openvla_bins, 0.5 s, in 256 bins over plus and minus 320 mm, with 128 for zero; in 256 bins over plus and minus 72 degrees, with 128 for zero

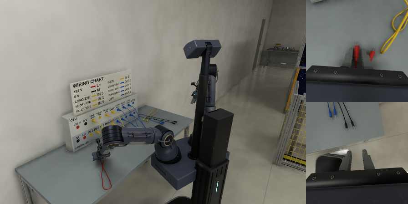R 359 2 1753, -29 76 58, 69 -25 68, 26. L -376 390 1377, -34 43 84, 89 -15 43, 19. Base. Camera 890, 2 -93 -37

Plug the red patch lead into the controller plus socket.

128 128 128 128 128 128 61 128 123 126 128 128 128 0 128 128 128
